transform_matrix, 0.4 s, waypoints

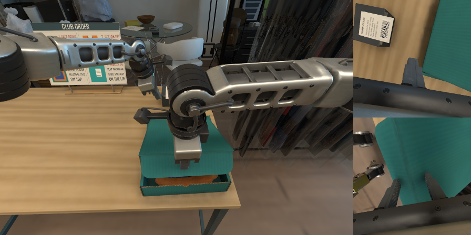R 354 -16 977, 16 1 -99, 98 5 16, 52. L 635 74 962, 26 -25 -93, -96 -6 -26, 0. Base. Head 0 42. Camera 124 0 1308, 74 0 -67, 0 -100 0
right matrix: -0.056 0.985 0.164 0.354 0.998 0.055 0.009 -0.016 -0.001 0.164 -0.986 0.977; gripper: 0.052
left matrix: -0.011 -0.965 0.263 0.635 -0.967 -0.056 -0.247 0.074 0.254 -0.257 -0.933 0.962; gripper: 0.000
base: 0.000 0.000 0.000
head: 0.001 0.733

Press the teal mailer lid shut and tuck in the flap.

right matrix: -0.055 0.982 0.181 0.352 0.998 0.054 0.008 -0.016 -0.002 0.181 -0.983 0.972
left matrix: -0.011 -0.965 0.263 0.636 -0.967 -0.056 -0.247 0.067 0.254 -0.257 -0.933 0.955
base: 0.000 0.000 -0.001
head: 0.001 0.736
